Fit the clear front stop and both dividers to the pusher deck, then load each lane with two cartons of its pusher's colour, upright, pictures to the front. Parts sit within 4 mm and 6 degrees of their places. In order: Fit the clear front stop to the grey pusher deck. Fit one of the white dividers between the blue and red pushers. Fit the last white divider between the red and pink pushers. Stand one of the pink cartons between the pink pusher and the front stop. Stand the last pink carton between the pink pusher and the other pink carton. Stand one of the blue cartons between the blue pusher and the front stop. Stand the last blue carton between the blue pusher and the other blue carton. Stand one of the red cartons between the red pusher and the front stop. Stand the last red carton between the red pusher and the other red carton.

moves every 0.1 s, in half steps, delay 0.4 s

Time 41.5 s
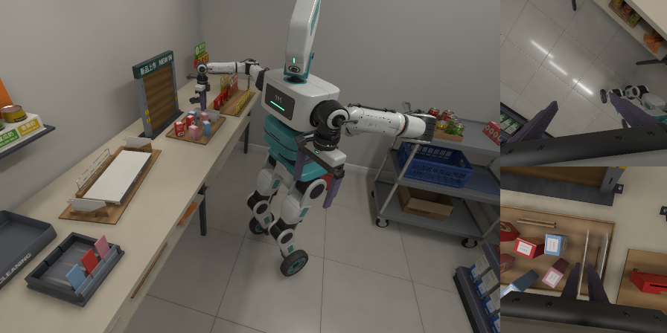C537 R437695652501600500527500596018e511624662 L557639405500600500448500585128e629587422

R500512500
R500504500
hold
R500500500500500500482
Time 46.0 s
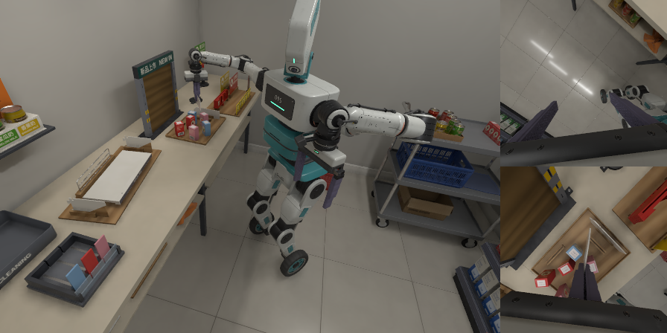C537 R430671636500600500595500532002e500619659 L557640405500600500448500585128e629587422

R490496477500538500500
R490496477500538500500
R490498477500540500500
R490498477500540500500
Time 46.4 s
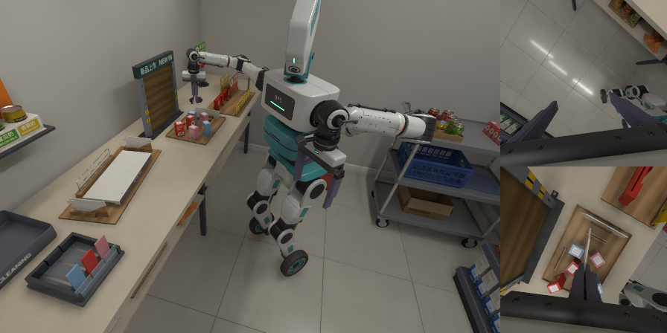C537 R428671631500600500600500503002e497619658 L557640405500600500448500585128e629587422

R490498477500538502500
R492498477500538502500
R492496477500538500500
R490496477498538500500
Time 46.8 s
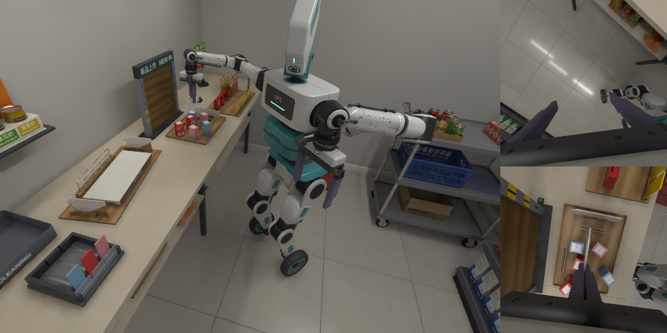C537 R426670626500600500596500474002e493618656 L557640405500600500448500585128e629587422

R490498479498538500500
R490498477500538500500
R490498477500538500500
R492498477500540500500
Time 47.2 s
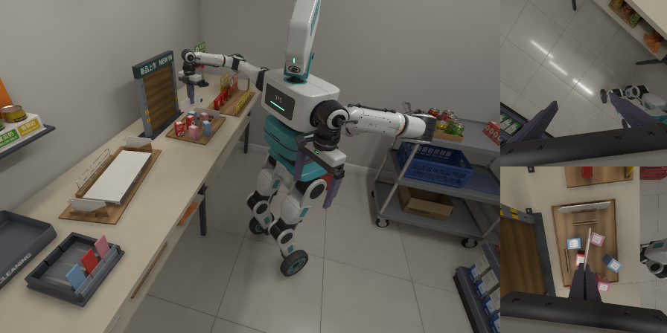C537 R424669621500600501585500447002e490617654 L557640405500600500448500585128e629587422

R492498477500540500500
R490498477500538500500
R490498477500538500500
R492498477500538500500
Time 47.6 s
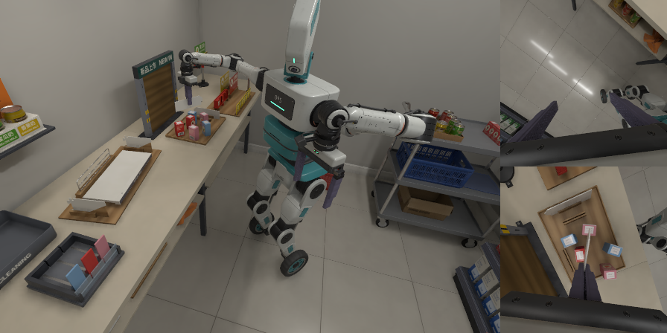C537 R421669616500600500566500425002e486616652 L557640405500600500448500585128e629587422

R492498477500538500500
R490498479500538502500
R490498477500538502500
R490498477500538500500
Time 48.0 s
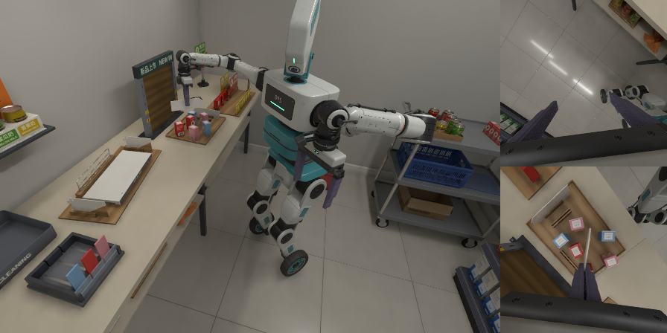C537 R419669611500600500541500409002e483615650 L557640405500600500448500585128e629587422

R490498477500538500500
R492498477500538500500
R492498479500540500500e487492486
R490498479500540500500e485492484
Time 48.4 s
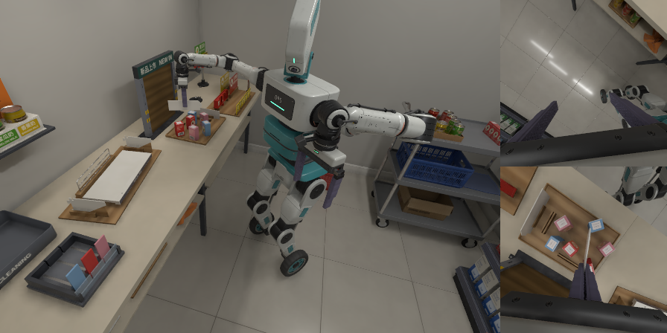C537 R417668606500600500509500400002e478614646 L557640405500600500448500585128e629587422

R490498477498538500500e487492486
R489498476500538500500
R490498477500538500500
R492500477500538500500
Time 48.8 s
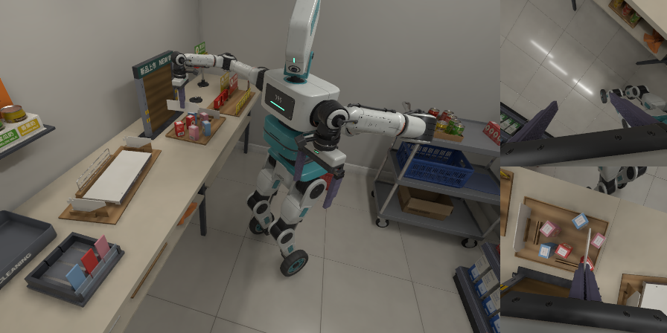C537 R415668601500600501480501402002e475613643 L557640405500600500448500585128e629587422

R492500477500538500500
R490498477500538500500
R490498477500538502500
R490498477500538502500
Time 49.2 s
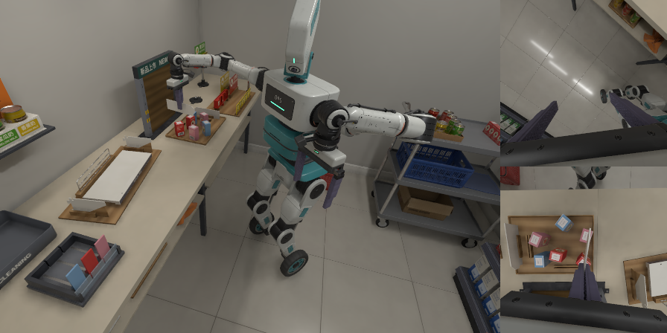C537 R413668597501600500456501410002e472612641 L557640405500600500448500585128e629587422

R492498477500538500500
R492500477498538500500
R490500479500538500500
R493500483500532500500
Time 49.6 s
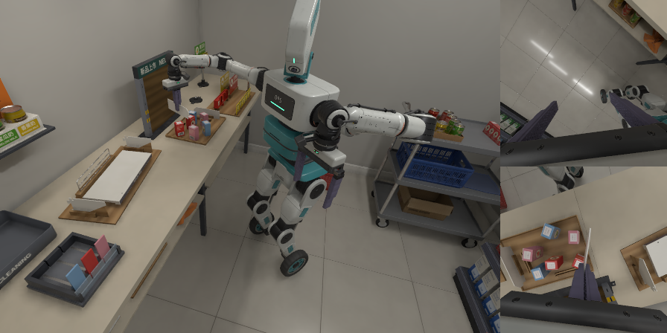C537 R411667592500600501432500427002e469612638 L557640405500600500448500585128e629587422

R495500487500524500500
R497500492500512500500
hold
hold
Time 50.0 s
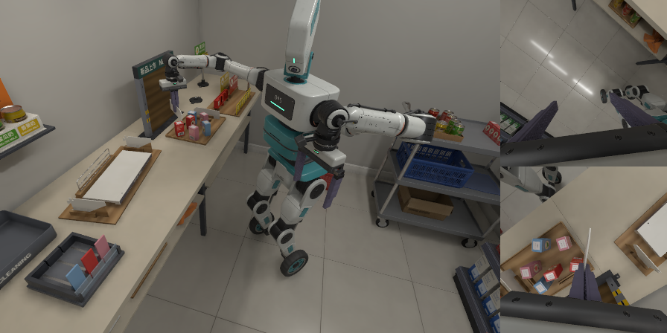C537 R409667587500600500414500449002e467611634 L557640405500600500448500585128e629587422

hold
B502500503
B508500510
B515500520
R497500496 B523501531
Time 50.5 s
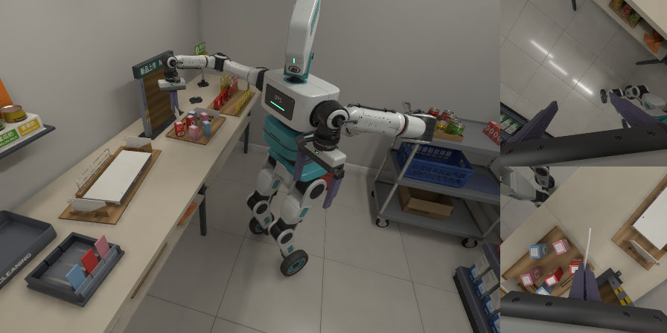C537 R408667586500600500410500456002e465611632 L557640405500600500448500585128e629587422

L500502498 B531501542
R499500496 B538502551
R499500496 B543502559
L502500500 B548503565
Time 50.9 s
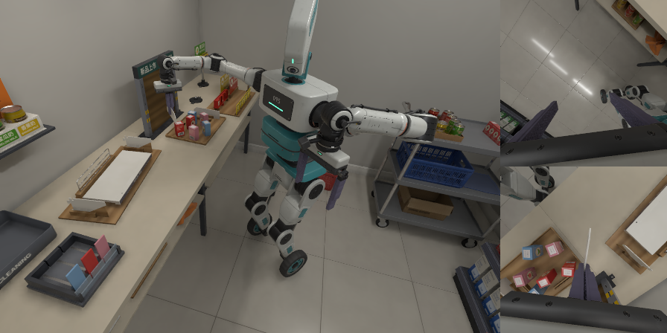C537 R403667577500600500412500452002e460611628 L559639402500600500444500583128e630587423

B552503571
R500500498 B555504575
B556504577
B557504578
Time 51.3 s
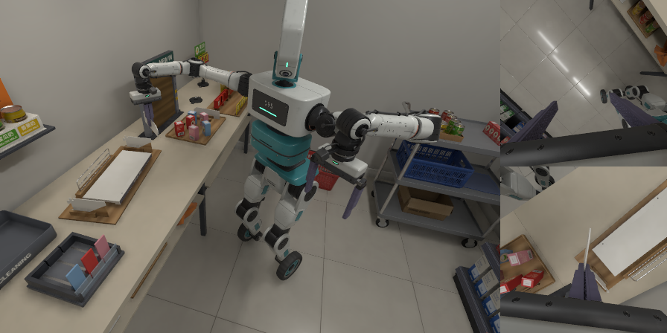C537 R383667532501600500423501437002e428611591 L570639391500600500430500571128e635588424

B557504578
L502500500 B555504576
B552504572
B549504567
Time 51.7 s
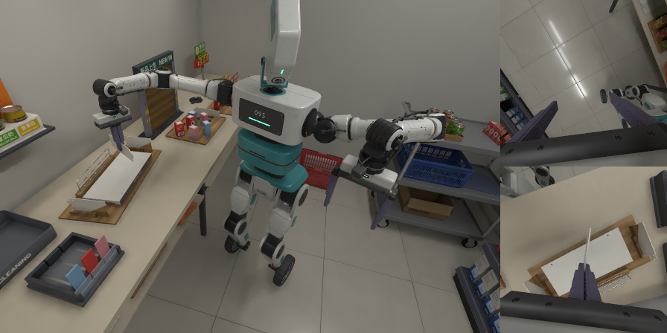C537 R371667474501600500439501420002e401611541 L585639380500600500415500553128e641588428

B544503561
L500500500 B539502553
B532501544
R498498502 B525501534
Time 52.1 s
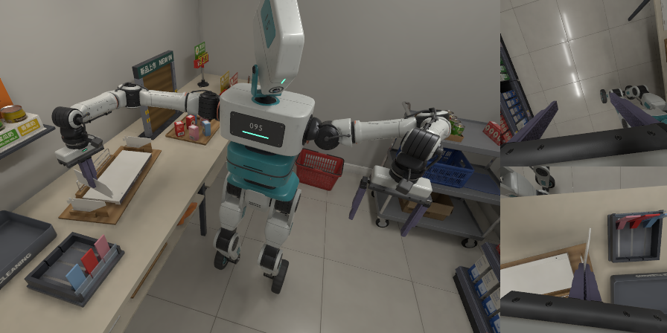C537 R371667424500600501456501410002e389611502 L600639374500600500406500535128e645588431

R499498504 L498500500 B517500524
B509500513
R499500504
hold
